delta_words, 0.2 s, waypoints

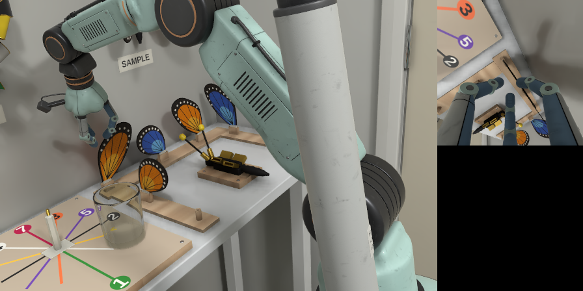R -326 359 992, -4 95 31, 16 -30 94, 26, tips 0 -21 147, 18 10 146, -18 10 146. Base. Camera 1445, -4 38 92, 100 9 0

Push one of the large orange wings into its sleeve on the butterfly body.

R left 13 down 23 near 12 tipaway 2 tipright 4 open 1t500500500i500500500m500500500 B500500500
